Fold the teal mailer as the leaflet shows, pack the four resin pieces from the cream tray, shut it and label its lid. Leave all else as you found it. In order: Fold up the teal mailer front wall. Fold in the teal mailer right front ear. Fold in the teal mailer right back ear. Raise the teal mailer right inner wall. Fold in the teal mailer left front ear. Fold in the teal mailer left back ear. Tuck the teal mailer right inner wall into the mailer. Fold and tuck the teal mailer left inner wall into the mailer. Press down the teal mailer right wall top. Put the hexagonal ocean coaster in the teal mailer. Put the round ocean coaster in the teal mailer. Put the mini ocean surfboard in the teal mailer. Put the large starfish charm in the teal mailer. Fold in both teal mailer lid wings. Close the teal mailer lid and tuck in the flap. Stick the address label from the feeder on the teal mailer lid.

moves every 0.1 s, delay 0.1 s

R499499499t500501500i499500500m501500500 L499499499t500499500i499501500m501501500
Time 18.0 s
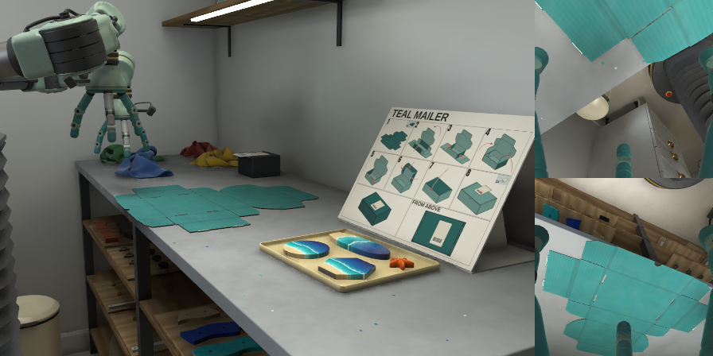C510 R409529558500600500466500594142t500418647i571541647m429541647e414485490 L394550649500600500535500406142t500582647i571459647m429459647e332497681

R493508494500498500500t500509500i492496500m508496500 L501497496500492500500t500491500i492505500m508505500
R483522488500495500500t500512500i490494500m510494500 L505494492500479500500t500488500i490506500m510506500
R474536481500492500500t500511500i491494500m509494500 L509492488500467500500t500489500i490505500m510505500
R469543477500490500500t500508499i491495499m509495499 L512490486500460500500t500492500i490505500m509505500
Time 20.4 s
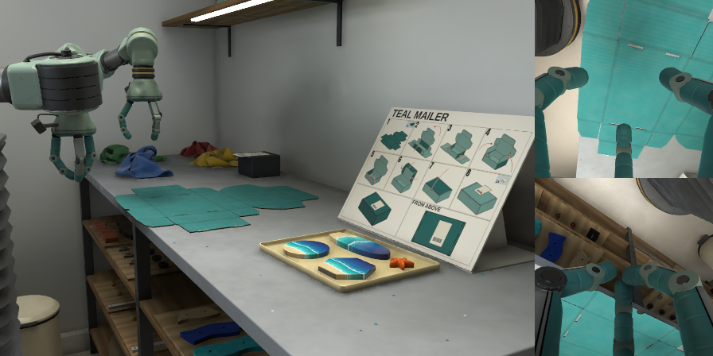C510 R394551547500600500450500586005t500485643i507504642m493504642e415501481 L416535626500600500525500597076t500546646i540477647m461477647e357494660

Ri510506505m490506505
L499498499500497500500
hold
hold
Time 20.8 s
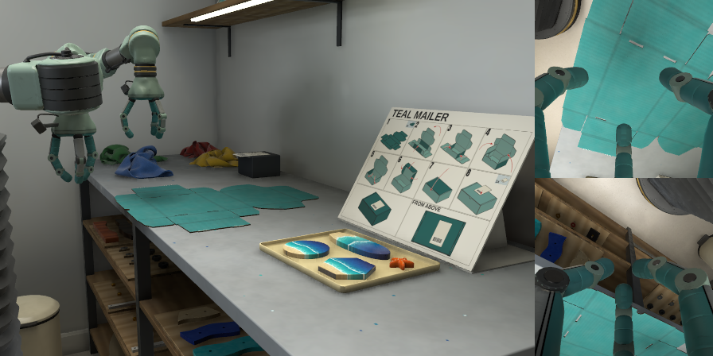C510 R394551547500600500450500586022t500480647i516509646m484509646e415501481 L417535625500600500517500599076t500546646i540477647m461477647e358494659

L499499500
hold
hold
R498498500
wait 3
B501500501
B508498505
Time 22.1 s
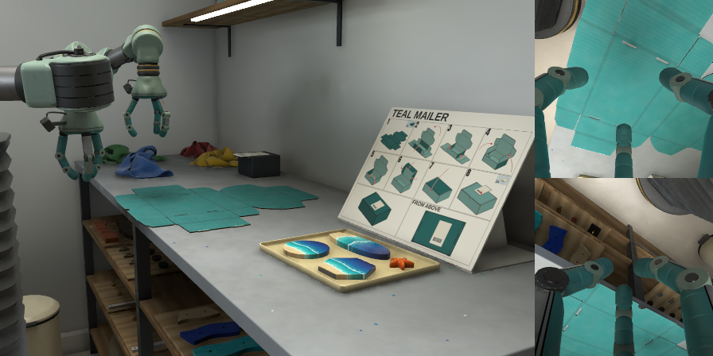C510 R402551552500600500446500584024t500480647i517510646m483510646e429501489 L422534631500600500512500599076t500546646i540477647m461477647e364494662

B539488527
B531491522
B519495513
hold
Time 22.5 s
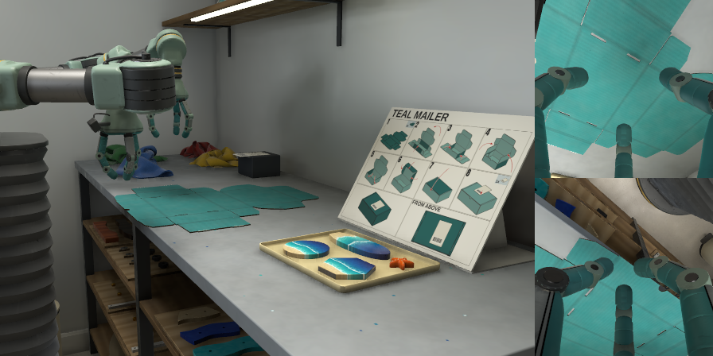C510 R418552560499600500440500580024t500480647i517510646m483510646e446501498 L433536641499600500506500600076t500546646i540477647m461477647e369494668

L493496499500500499500
L496497499
hold
hold
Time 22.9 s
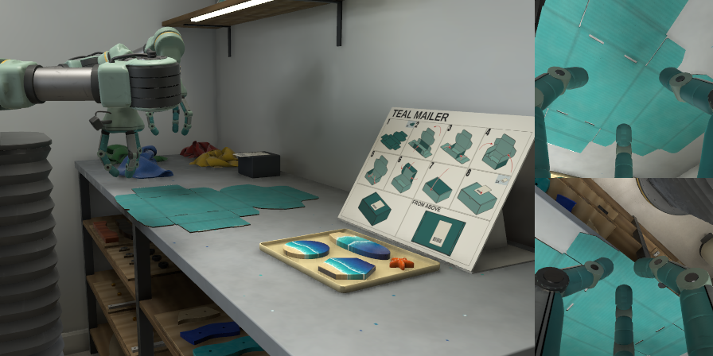C510 R416550561500600500440500580024t500480647i517510646m483510646e446501498 L431534641500600500505500600076t500546646i540477647m461477647e369494668

hold
hold
hold
hold
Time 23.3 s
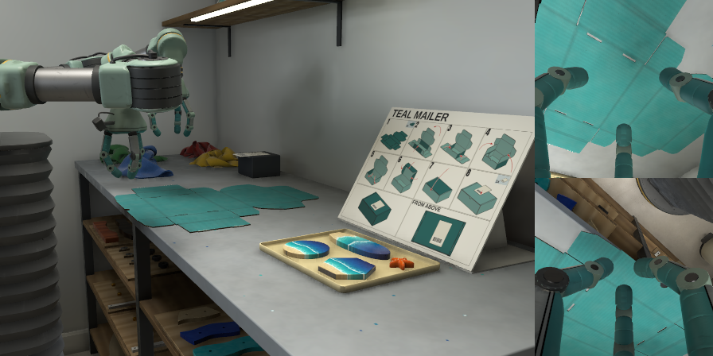C510 R418551561500600500440500580024t500480647i517510646m483510646e446501498 L432535641500600500505500600076t500546646i540477647m461477647e369494668

R492507514502497494500 L505518496500506500500
R487515529503494488500 L514538492500512500500
R482523541504491483500 L521556488500518500500
R481525546505491481500 L523561488500520500500
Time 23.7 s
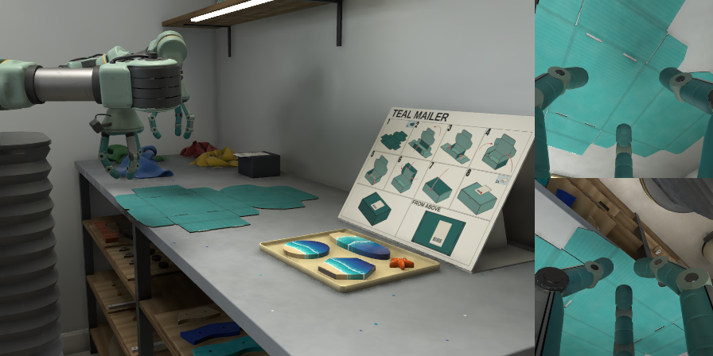C510 R416553564505600501438502579024t500480647i517510646m483510646e446501503 L434539640500600500510500599076t500546646i540477647m461477647e370497667

R479525546506491480500 L522561488500520499500
R478525546506491480500 L521561487500520499500
R478525545506490480500 L521561486500520499500
R479525545506490480500 L521558487500519499500
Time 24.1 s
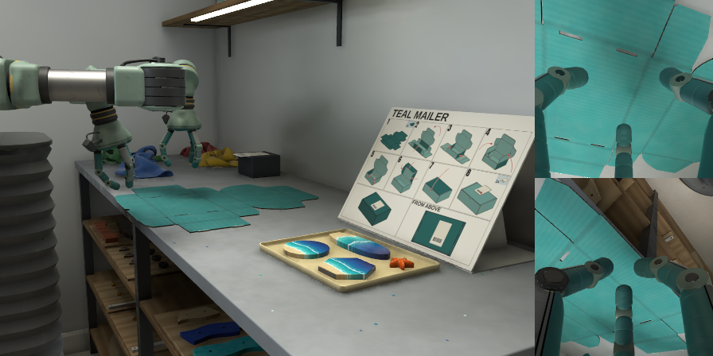C510 R411561579525596508432512572024t500480647i517510646m483510646e444502525 L441559636500600500532500595076t500546646i540477647m460477647e376508661

R480525545506490480500 L515547491500513499500
R481524543505491482500e469494565 L508534495501507499500
R486517531504493487500e475491547 L502524498
R491509517 L499518499
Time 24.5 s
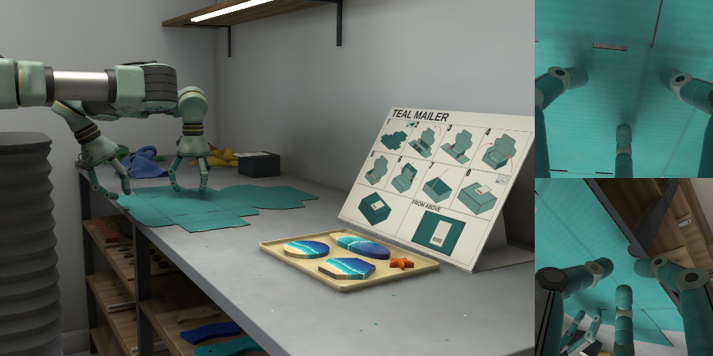C510 R405571596546587518428525565024t500480647i517510646m483510646e433501552 L447577633500600500547500588076t500546646i540477647m460477647e379518654

L499512498
L499511498
hold
R501500499500500500500
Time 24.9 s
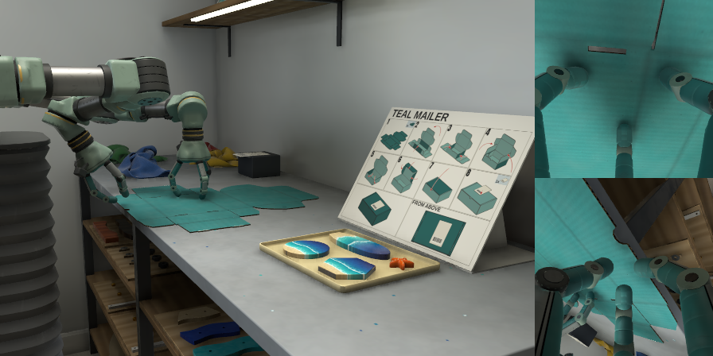C510 R403572598549585520428527564024t500480647i517510646m483510646e432500554 L447578633500600500548500588076t500546646i541478645m461478646e380518653

hold
Li498499502
R503505501498501501500t500495499i505503500m495503500 Lm498499501
R507516504494502503500 Lm498498502
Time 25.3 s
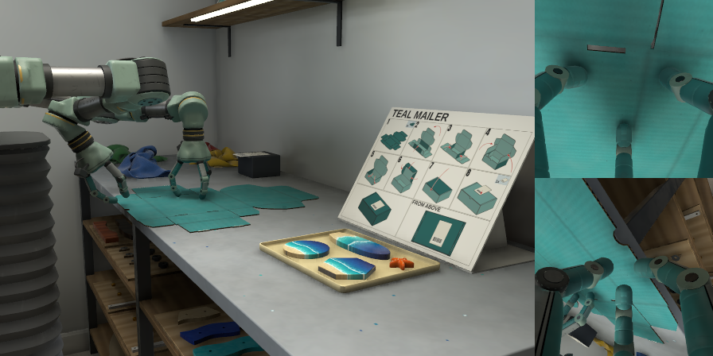C510 R403572598549585520428527564024t500480647i517510646m483510646e432500554 L447578633500600500548500588076t500546646i541477646m461478646e380518653

R511522506493502504500t500496500 Lt500501501
R511520506
R510513505 Lm497498502
R509506504 Li497499502
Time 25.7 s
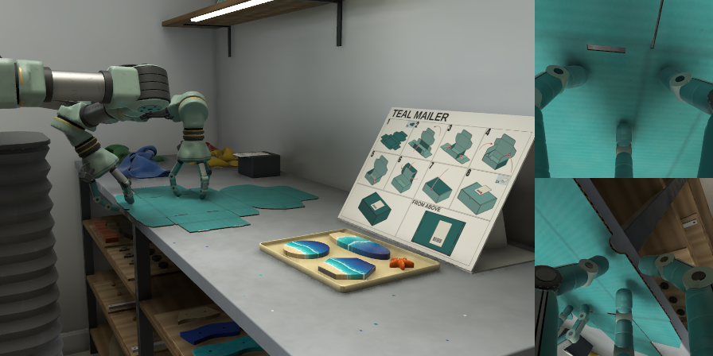C510 R406578600547587514428528563035t500475647i522513646m478513646e433506553 L447578633500600500548500588076t500546647i541477646m461478646e380518653

R508499503
R507493502 Li497498502m496497501
R506488502 Li497498502
R506484503 Lt500501500
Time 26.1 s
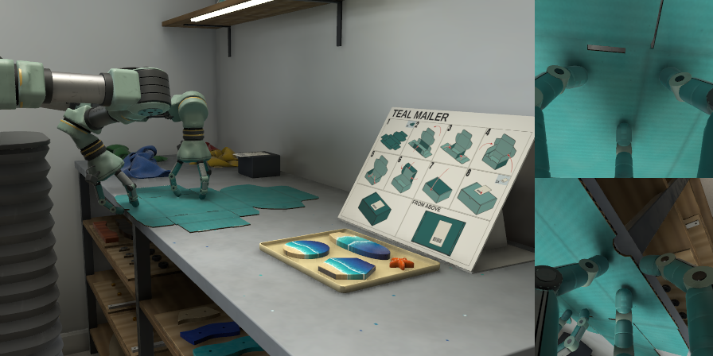C510 R408578601547587514428528563036t500475647i524514647m478513646e433505552 L447578633500600500548500588076t500546647i541477646m461478647e380518653

R507482503 Lm496497501
R508480504i495497499 Li497498502
R511479505i493496498 Li497498502m496497501
R513478506i490494497
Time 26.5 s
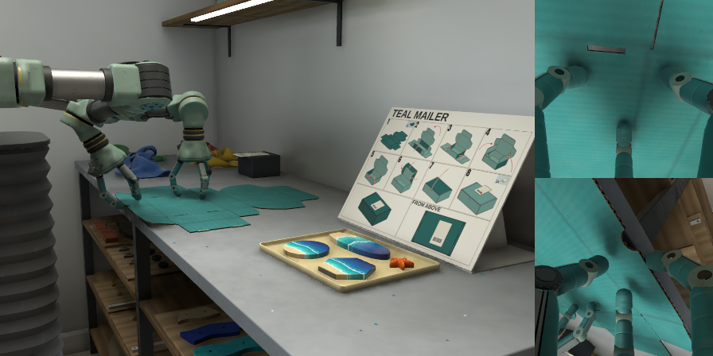C510 R410573602546588514428528563041t500475647i530517649m478513646e434501551 L447578633500600500548500588076t500547647i540477647m461478647e380518653

R516477507502500499500i487493497 Lm496496501
R519477508505499499500i484493496 Lt500499500
R522478510506499499500i482492495
R525479511i483493495
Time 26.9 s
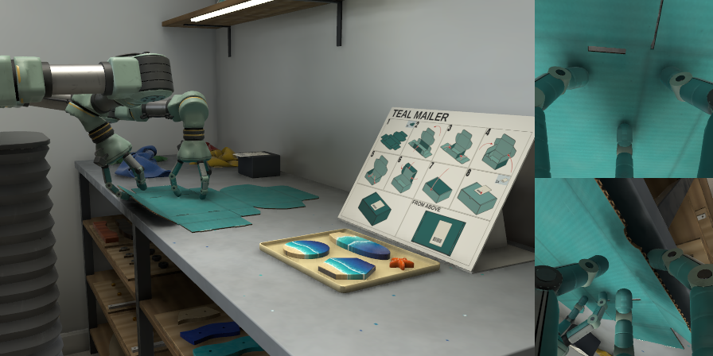C510 R414568604547587515428528563040t500475647i529515649m478513646e435498549 L447578633500600500548501588076t500547647i539477647m460478647e380518653

R528483513i485493495 Li498498501
R530488514i487495495
R530494514501500500500 Lm496495501
R529498514
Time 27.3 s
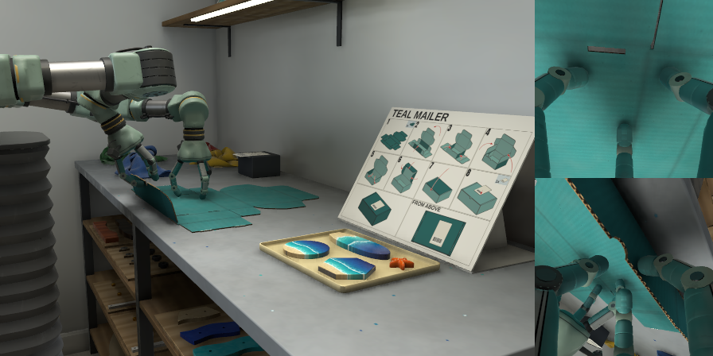C510 R422562608547587518427526564033t500475647i520512646m478513646e438495544 L447578633500600500548500588076t500546647i540477647m460478647e380518653

R526502512 Li498498501
R523506511i493496497 Lt500500499
R519508509i494497498e500506500
R516509508e500502500
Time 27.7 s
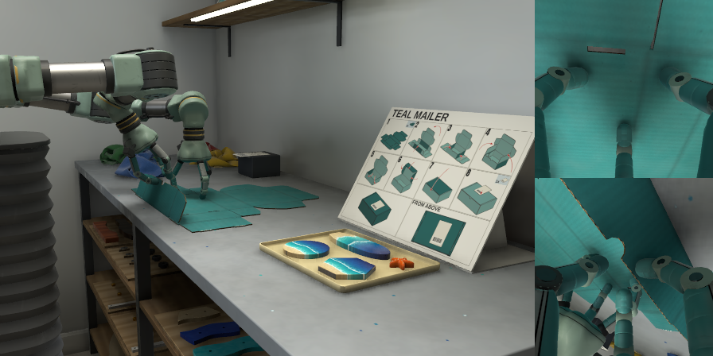C510 R429563611546587518427525564032t500475647i518511645m478513646e438497542 L447578633500600500548500588076t500546647i540477647m460477647e380518653

R512507505i497498499
R508504503 Lm496495501
Ri498499499
Ri498499500 Li499498502
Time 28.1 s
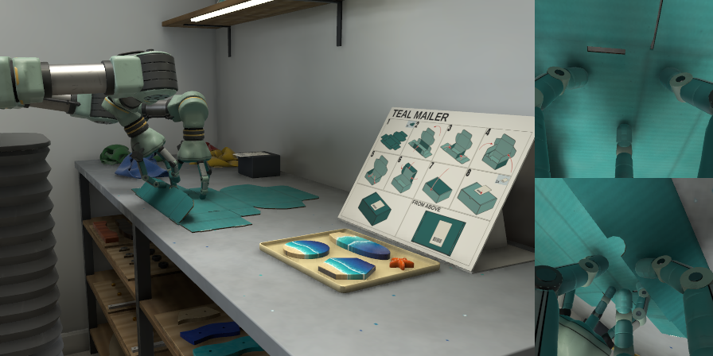C510 R433565613546587519427525564032t500475647i518511645m478513646e438497543 L447578633500600499548500588076t500546646i540477646m460477647e380518653

Ri499499500
Ri500499500 Lm496494501
Ri500499500
Ri501499501
hold
Ri502500501
hold
Ri503500501
hold
Ri503500502 Li499499502
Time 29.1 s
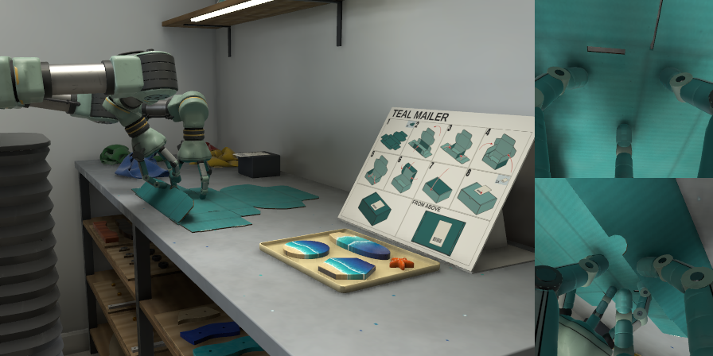C510 R434565614546587519427525564033t500475647i520512646m478513646e438497542 L447578633500600500547500588076t500546646i540477647m460477647e380518653

Ri504500502
Ri504501502
R498498498 Li500499501
R491493494i505501502e499488501
R483489491
R476488488 Lm496494501
R473490486i503501500
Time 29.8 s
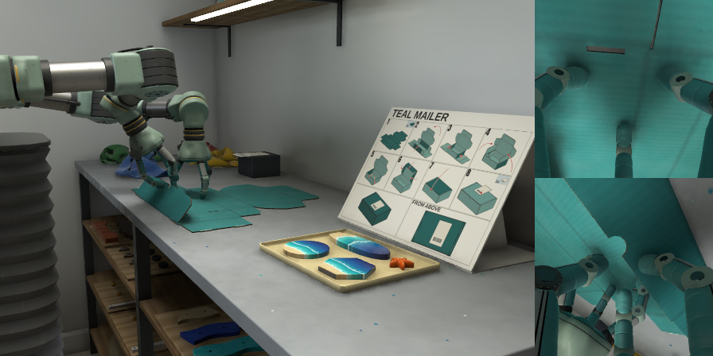C510 R432563612546587519427525564035t500475647i523512647m478513646e438494543 L448578633500600500547501588076t500546646i540477646m461477646e380518653

R472494485
R475491485t500492500i508505499m493504500
R480484486t500484500i516510499m486508501
R487481488t500478500i518512499m481511500
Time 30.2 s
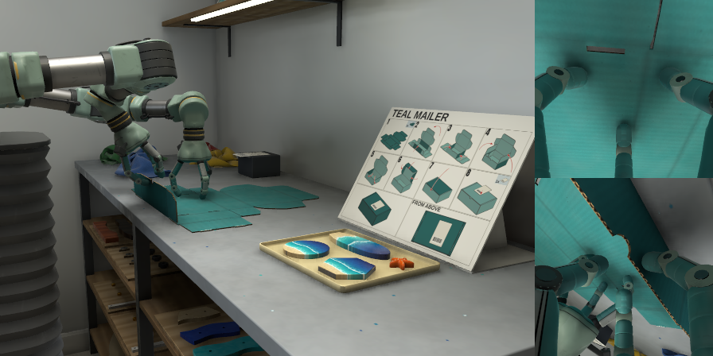C510 R422560607547586519427525564045t500471647i529515647m475514646e437490544 L448578633500600499547500588076t500546646i540477646m460477646e380518653

R493485492i512508499
Ri505504500
Rm496502500 Lm495493501
Li499500502
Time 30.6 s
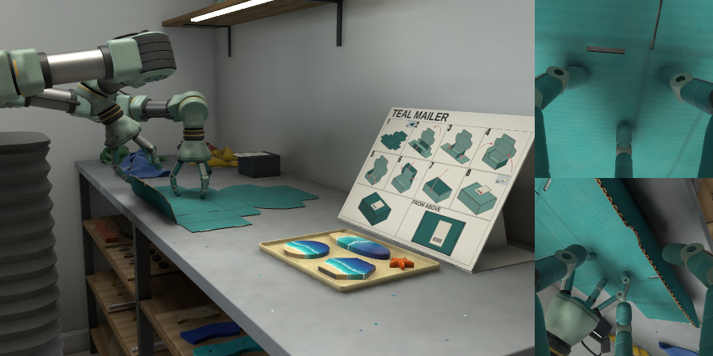C510 R419556605547586519427525564080t500452647i543525647m459524647e437487544 L448578633500600500547500588076t500546646i540477646m460477646e380518653

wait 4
R501500499
hold
hold
R501493481507501511500
R501486463514502522500
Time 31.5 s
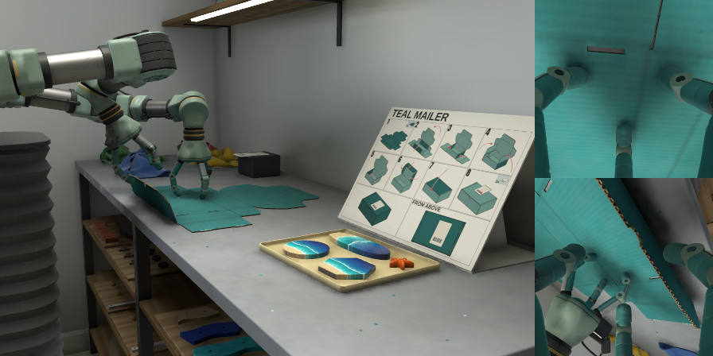C510 R420556605547586519427525564082t500451647i543525647m458524647e437487543 L448578633500600500547500588076t500546646i540477646m460477646e380518653

R502481446521503531500
R503481440523503534500
R506487439523504535500e506553367
R509495441523503535500e488555365
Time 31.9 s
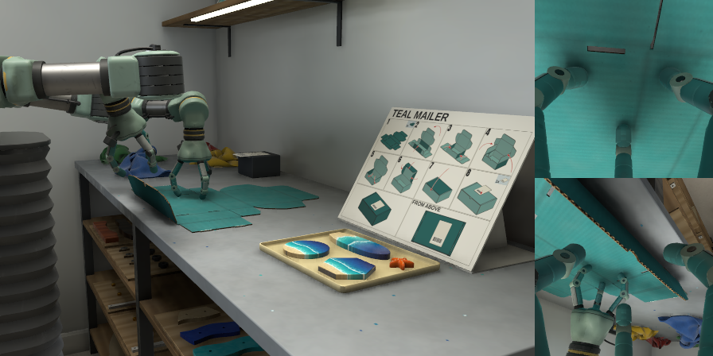C510 R419551590518591537427487567082t500451647i543525647m458524647e446497515 L448578633500600500547500588076t500546646i540477647m460476646e380518653

R515507444523503535500
R520518447523503535500 Lm495495502
R525527450523504535500
R529532455523505535500
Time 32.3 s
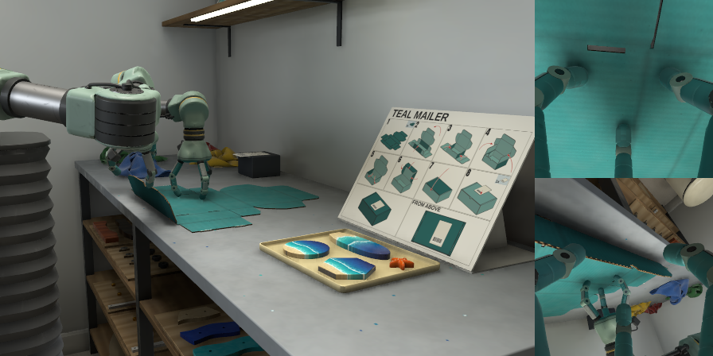C510 R424555571482577561446441560082t500451647i543525647m458524647e436518466 L448578633500600500547500588076t500546646i541477647m460477647e380518653

R534536467524505535500 Lm495495501
R539537480523505533500
R540527495517504524500
R538513506
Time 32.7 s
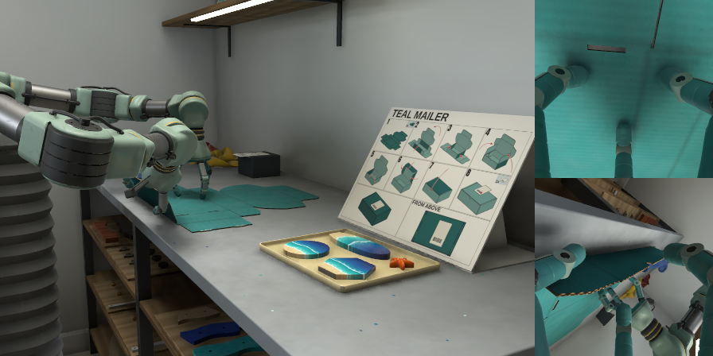C510 R435565562462550578476413544082t500451647i543525647m458524647e425530454 L448578633500600500547500588076t500546646i541478647m460477647e380518653

R533499514
R529494519 Li498498501
R525492523
R521493527 Li497498501
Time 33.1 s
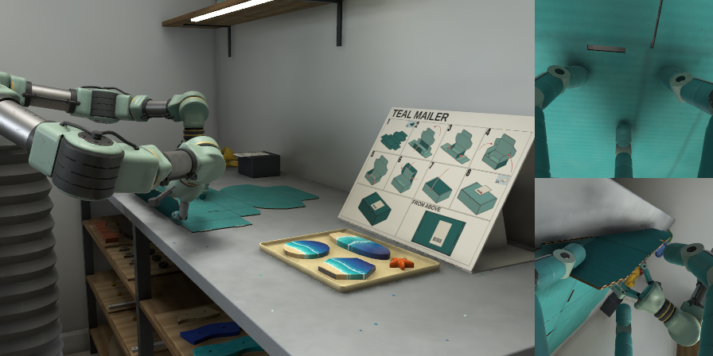C510 R444565566460546580480411541082t500451647i543525647m458524647e428532460 L448578633500600500548500588076t500546646i541477647m460477647e380518653

R516494530
R511495533
R504495534
R498496535
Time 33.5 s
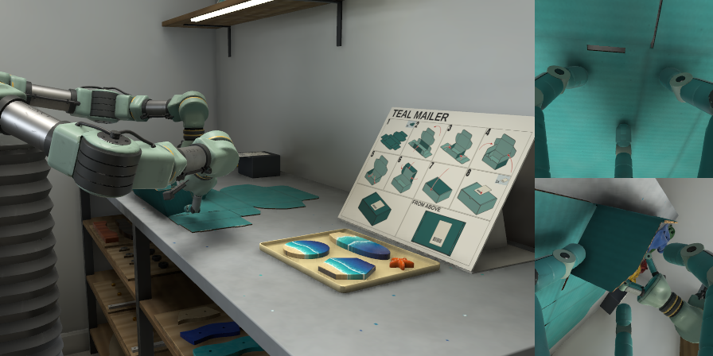C510 R449563577460546580480411541082t500451647i543525647m458524647e434533471 L448578633500600500548500588076t500546646i540477647m460477647e380518653

R491497534
R485499532 Lm494496500
R479501528
R475501524501500500500 Li497498501
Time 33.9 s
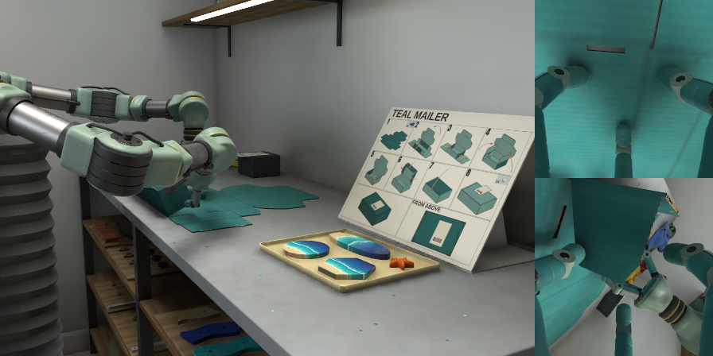C510 R447563586461546580480411541083t500451647i543525647m458524647e435534477 L448578633500600500548500588076t500546646i540477646m460476646e380518653

R473502518t500500499 Lm495496501
R472503514
R474503508
R478503504t500501500
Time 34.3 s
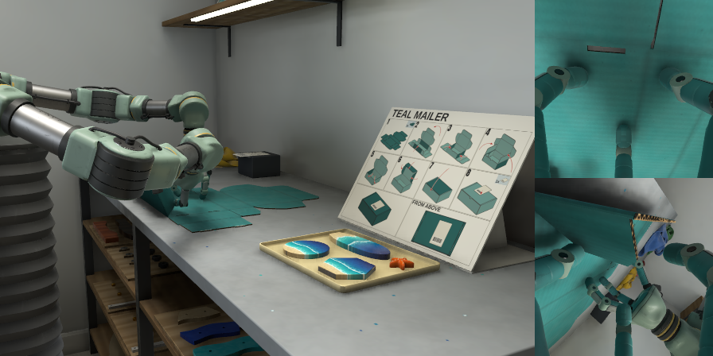C510 R438564592461545580480411541083t500450646i543525647m458524647e435536479 L448578633500600500548500588077t500546646i540477646m460476646e380518653

R485501501
Li497498502m496496502
hold
hold
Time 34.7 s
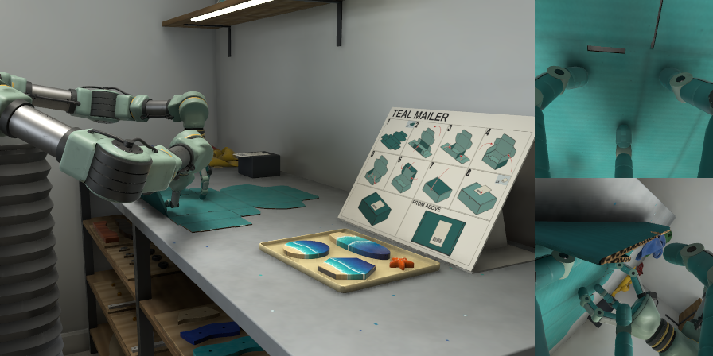C510 R434564592461545580480411540082t500451646i543525647m458524647e435537479 L448578633500600500548500588076t500546646i540477646m460476646e380518653

R499500501 Lm496497502
Rt500500501
hold
hold
R499500502 Li497497501
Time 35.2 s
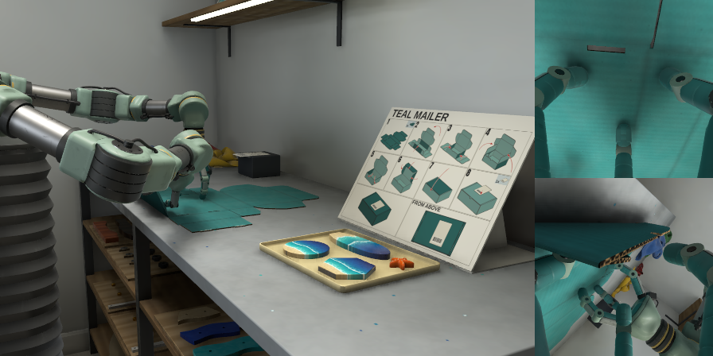C510 R434565592461545580480411540082t500451647i543525647m458524647e435537479 L448578633500600500548500588076t500546646i540477647m460477647e380518653

hold
hold
Lm495497501
hold
L498511499501500500500i496497501
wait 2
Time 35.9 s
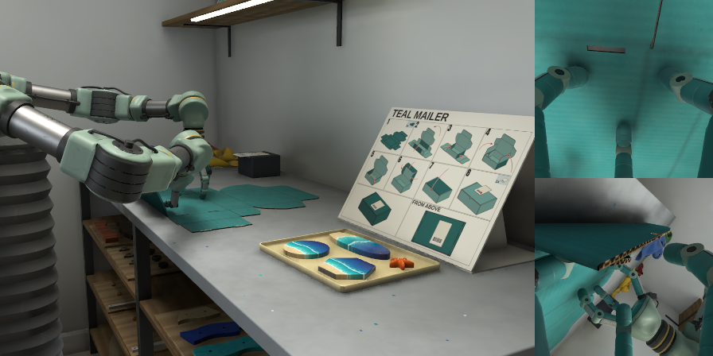C510 R434565593461545580480411540082t500451647i543525647m458524647e435537479 L448578633500600499548501588076t500546646i540477647m460477647e380518653

Rt500500499
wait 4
Rt500499500
Lm496498501
hold
hold
Rt500499501 Lm496498501
Lm496498501
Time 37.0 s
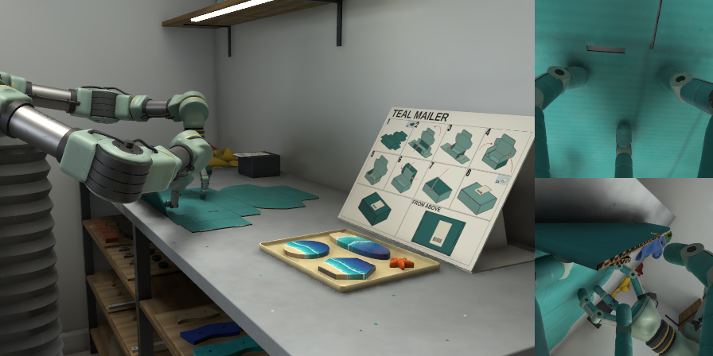C510 R434565593461545580480411540083t500451646i543525647m458524647e435537479 L448578633500600499548501588076t500546646i540477647m460477647e380518653

Rt500500501 Lm496498501
Lm496498501
Lm496498501
Lm496498501
Lm496498501
Lm496498500
R504499500t500500499
R513497499
R522496497 Lm497498501
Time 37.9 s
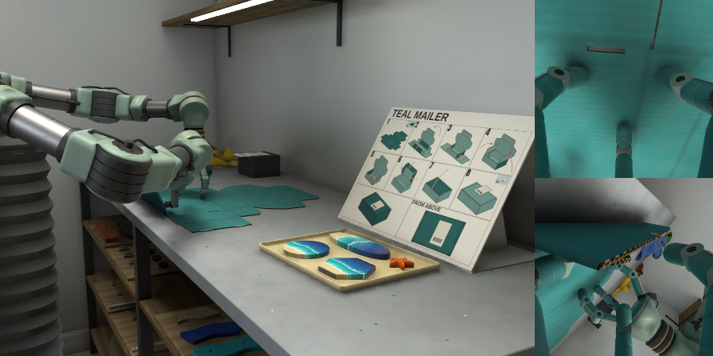C510 R434565593461545580480411540082t500451647i543525647m458524647e435537479 L448578633499600500548501588076t500546646i540477646m459477646e380518653

R528495493
R528495487
R527496482
R524497477
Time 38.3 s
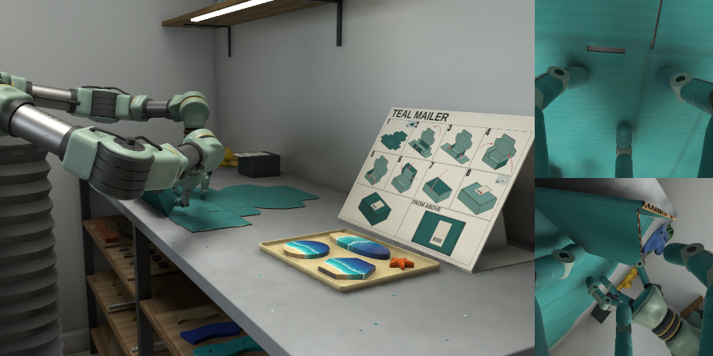C510 R442564590460545580480411540082t500451646i543525647m458524647e436535479 L448578633499600500548501588077t500546646i540477646m460477646e380518653

R519498474
R523499473500503500500t500503500i497498499m503498499 Lm498499502
R535501474499507500500t500507500i491495499m509495499
R548501479499512500500t500503500i496498499m504498499
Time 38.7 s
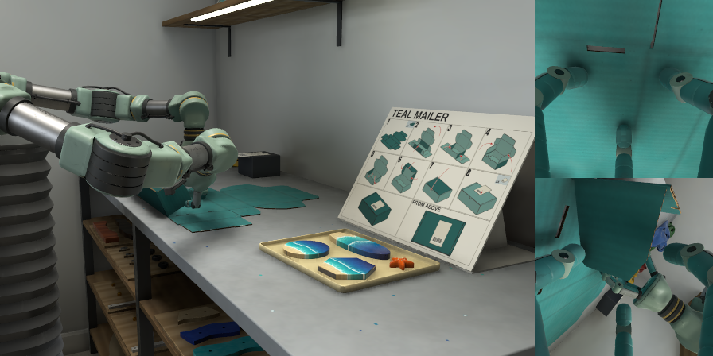C510 R449563583461545580480411540082t500451646i543525647m458524647e435534476 L448578633499600500548501588076t500546646i540477646m460477646e380518653

R557501484499514500500t500498500i502501500m498502500
R561501490499515499500m495503501
R562501495499516499500
R561503502499516499500
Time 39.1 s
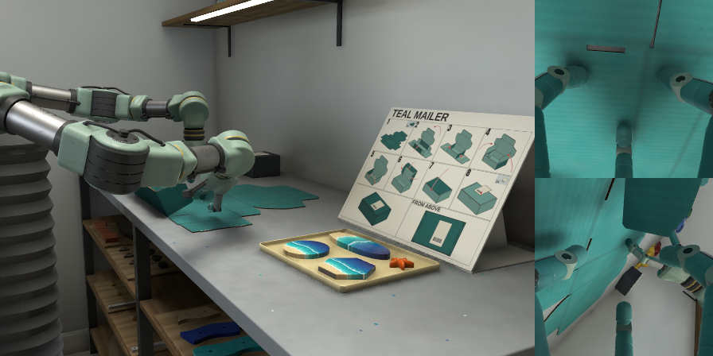C510 R468564577474546585487411544079t500452646i541524646m460524646e436532476 L448578633500600499548501588076t500546646i540477646m460477646e380518653

R560506509499516499500 L497511500
R548511513499513500500 Li495497501
R531514512499509500500 Lm497498502
R513515507
